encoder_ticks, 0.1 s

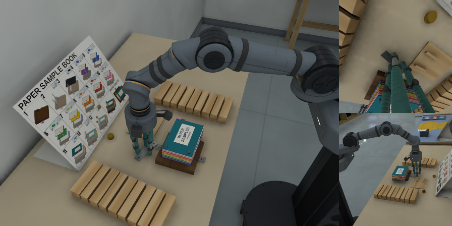R joints -24 19 71 58 -15 58 -69, 689 106 14, 1 0 -100, 85 -52 0, 35. Torso joints 846. Base. Camera 514 709 832, 9 -69 -72, -99 -13 0
1778,2261,2860,2712,1873,2712,1258,35,846,0,0,2048

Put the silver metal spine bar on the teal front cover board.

1778,2262,2831,2727,1868,2729,1257,0,846,0,0,2048
